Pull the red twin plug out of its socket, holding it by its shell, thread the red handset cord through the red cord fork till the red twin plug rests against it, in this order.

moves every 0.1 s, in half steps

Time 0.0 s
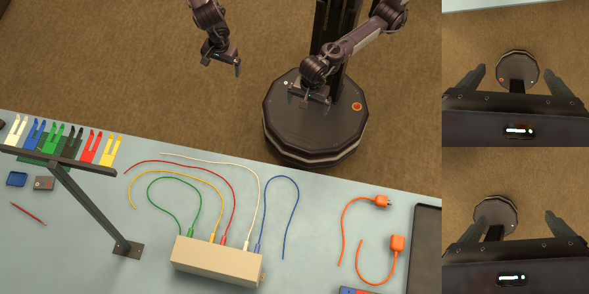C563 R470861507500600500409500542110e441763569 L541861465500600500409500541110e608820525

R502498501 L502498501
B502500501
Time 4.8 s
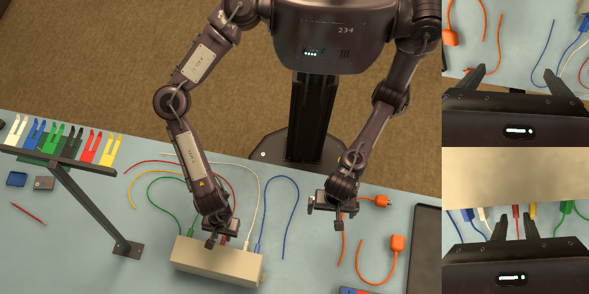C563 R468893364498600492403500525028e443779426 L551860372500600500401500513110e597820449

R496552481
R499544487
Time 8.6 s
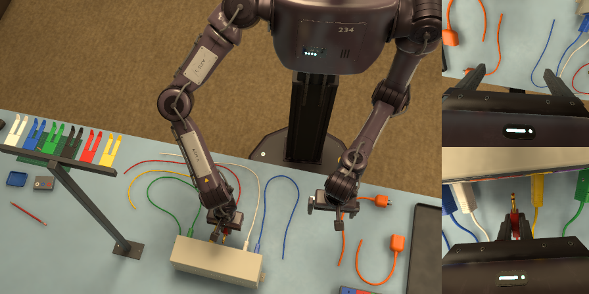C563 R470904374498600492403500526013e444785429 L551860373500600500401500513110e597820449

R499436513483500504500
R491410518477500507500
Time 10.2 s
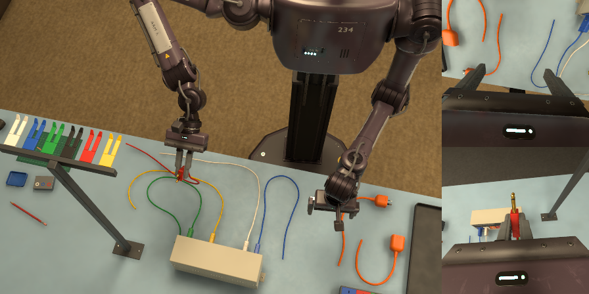C563 R443816388480559422403500525013e422736501 L551861372500600500401500513110e597820449

R459396512471500508500
R474430507480500506500
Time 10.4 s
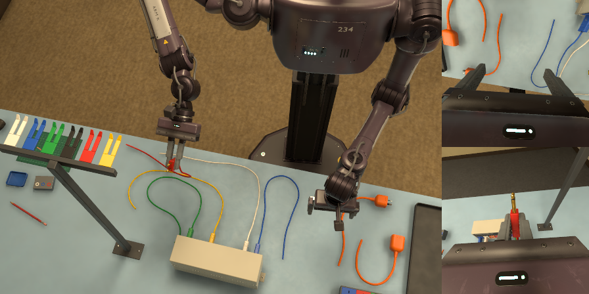C563 R438805389478550416403500525013e427730509 L551860372500600500401500513110e597820449

R489466502e514496523
R494484501494500501500
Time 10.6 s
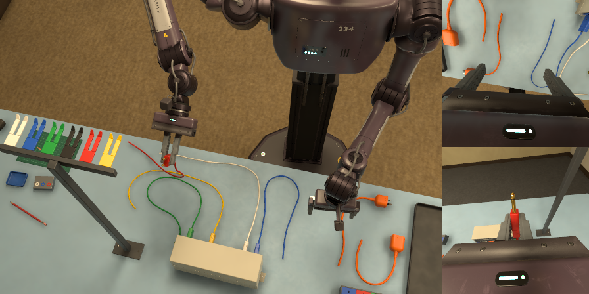C563 R437801390478546414403500525013e429729512 L551860373500600500401500513110e597820449

R493486503496500502500
R486482510496502502500e506454487
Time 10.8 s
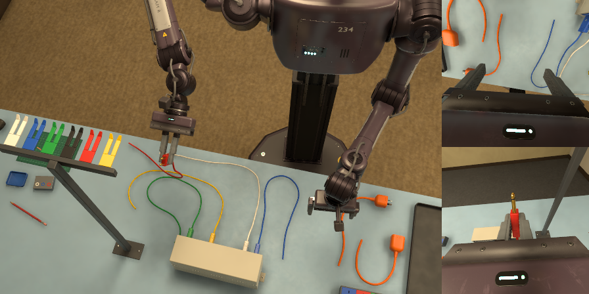C563 R436799390477544413403500525013e430729513 L551861372500600500401500513110e597820449

R485480512496504502500e502420456
R494484506496502502500e500414433
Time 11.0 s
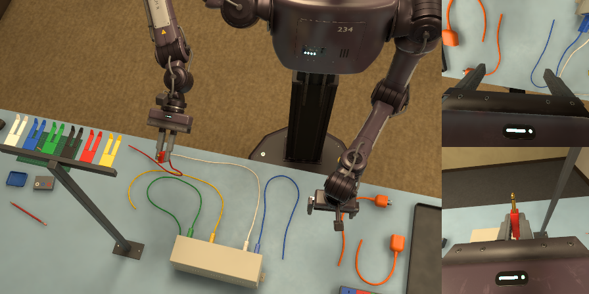C563 R434797391476543413404499526013e431720509 L551860372500600500401500513110e597820449

R508488495496498500500e498424421
R507488497496496500500e503438431
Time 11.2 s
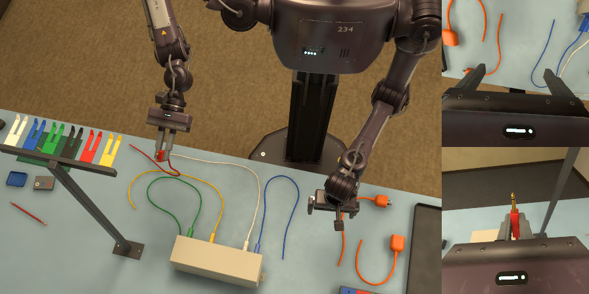C563 R434796390476542412403500526013e431711501 L551861372500600500401500513110e597820449

R499486502496498502500e508450446
R496484507496500502500e510458450
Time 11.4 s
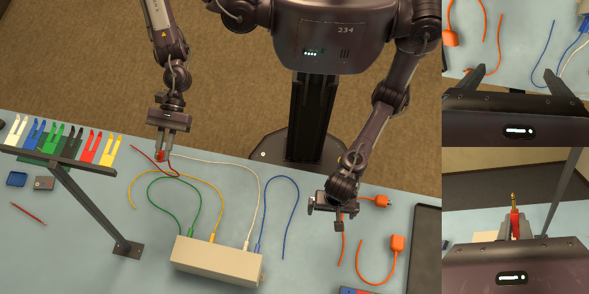C563 R434795390477541412403500525013e432706495 L551861372500600500401500513110e597820449

R501484506494500501500e509464449
R502484504e511472457
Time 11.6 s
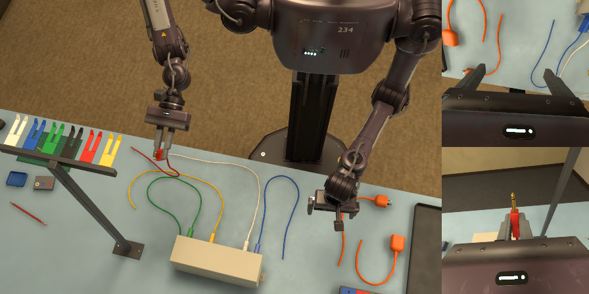C563 R433793390477539411403500525013e433701489 L551860372500600500401500513110e597820449

R498486503497500501500e511478471
R498486503496500502500e509482475
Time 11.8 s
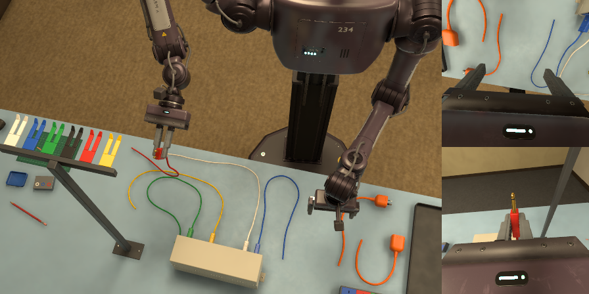C563 R433792391477538411403500525013e435698486 L551861372500600500401500513110e597820449

R495480504494500501500e511482471
R483448508486500503500e527464472
